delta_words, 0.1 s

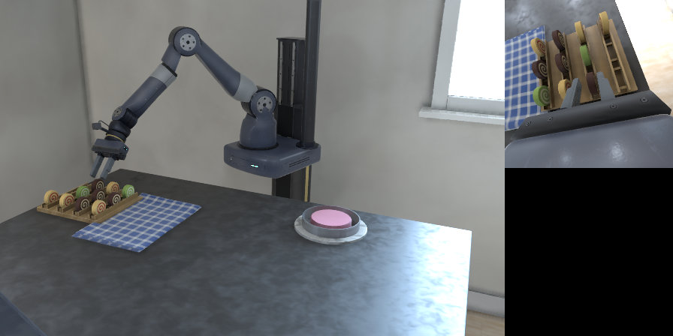R -504 554 1522, -28 71 -65, -91 0 41, 32. Base. Camera 1376, 0 33 94, 100 -1 0

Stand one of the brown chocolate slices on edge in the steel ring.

R left 3 down 12 near 5 tipaway 0 B500500500
